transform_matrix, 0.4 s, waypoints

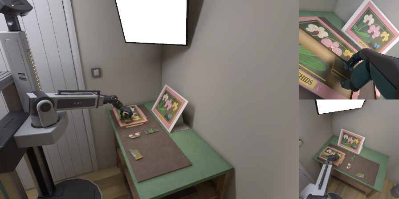R 564 301 65, 0 0 -100, 99 17 0, 44, tips 15 14 122, 24 73 123, 6 74 123, -8 29 64, -17 31 57. Base. Camera 491 -1055 868, 18 89 -42, 98 -20 0
matrix: -0.169 0.986 0.003 0.564 0.986 0.169 0.005 0.301 0.004 0.004 -1.000 0.065; gripper: 0.044; thumb: 0.015 0.014 0.122; index: 0.024 0.073 0.123; middle: 0.006 0.074 0.123; ring: -0.008 0.029 0.064; little: -0.017 0.031 0.057
base: 0.000 0.000 0.000

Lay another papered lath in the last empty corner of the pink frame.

matrix: -0.168 0.986 -0.004 0.559 0.986 0.168 0.001 0.297 0.002 -0.004 -1.000 0.059; gripper: 0.030; thumb: 0.016 0.032 0.118; index: 0.023 0.063 0.122; middle: 0.006 0.066 0.121; ring: -0.008 0.029 0.062; little: -0.016 0.031 0.058
